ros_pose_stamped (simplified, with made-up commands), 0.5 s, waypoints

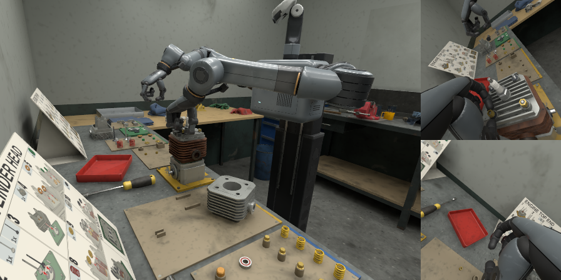R 530 -327 236, -1 0 -100, 100 -10 -1, 9, tips 17 28 107, 26 64 109, 6 43 74, -13 40 67. L 583 -18 175, 1 0 -100, -19 98 0, 7, tips 17 -30 108, 25 -63 109, 6 -43 74, -13 -40 66. Base. Camera 977 584 379, -62 -73 -29, -77 64 4
right_pose: {position: {x: 0.5296, y: -0.3266, z: 0.2361}, orientation: {x: -0.741, y: -0.671, z: 0.002, w: 0.002}}
right_gripper: {position: 0.0091}
right_thumb: {thumb_x: 0.0174, thumb_y: 0.0283, thumb_z: 0.1073}
right_index: {index_x: 0.0256, index_y: 0.0645, index_z: 0.1087}
right_middle: {middle_x: 0.0056, middle_y: 0.0433, middle_z: 0.0744}
right_ring: {ring_x: -0.0131, ring_y: 0.0402, ring_z: 0.0666}
left_pose: {position: {x: 0.5831, y: -0.0175, z: 0.1754}, orientation: {x: -0.095, y: 0.995, z: -0.002, w: 0.004}}
left_gripper: {position: 0.0068}
left_thumb: {thumb_x: 0.0174, thumb_y: -0.0298, thumb_z: 0.1075}
left_index: {index_x: 0.0254, index_y: -0.0627, index_z: 0.1090}
left_middle: {middle_x: 0.0056, middle_y: -0.0435, middle_z: 0.0743}
left_ring: {ring_x: -0.0131, ring_y: -0.0405, ring_z: 0.0663}
base: {forward: 0.0000, left: 0.0000, turn_left: 0.000}

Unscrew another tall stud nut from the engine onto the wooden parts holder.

right_pose: {position: {x: 0.5288, y: -0.3267, z: 0.2363}, orientation: {x: -0.741, y: -0.671, z: 0.002, w: 0.002}}
right_thumb: {thumb_x: 0.0175, thumb_y: 0.0274, thumb_z: 0.1073}
right_index: {index_x: 0.0257, index_y: 0.0644, index_z: 0.1088}
right_middle: {middle_x: 0.0056, middle_y: 0.0435, middle_z: 0.0741}
right_ring: {ring_x: -0.0132, ring_y: 0.0402, ring_z: 0.0661}
left_pose: {position: {x: 0.5829, y: -0.0169, z: 0.1758}, orientation: {x: -0.091, y: 0.996, z: -0.002, w: 0.004}}
left_gripper: {position: 0.0009}
left_thumb: {thumb_x: 0.0174, thumb_y: -0.0338, thumb_z: 0.1075}
left_index: {index_x: 0.0254, index_y: -0.0576, index_z: 0.1090}
left_ring: {ring_x: -0.0132, ring_y: -0.0405, ring_z: 0.0664}
